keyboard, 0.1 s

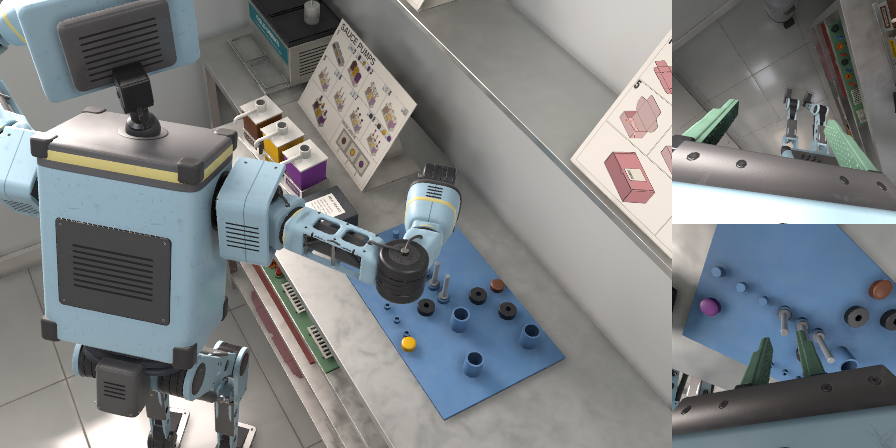R 241 1439 1182, 0 100 -1, 97 0 -26, 31. L -561 1171 1469, 0 100 0, 97 0 -22, 110. Base. Camera 1578, 1 76 65, 100 -1 0

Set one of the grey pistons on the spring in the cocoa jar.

-
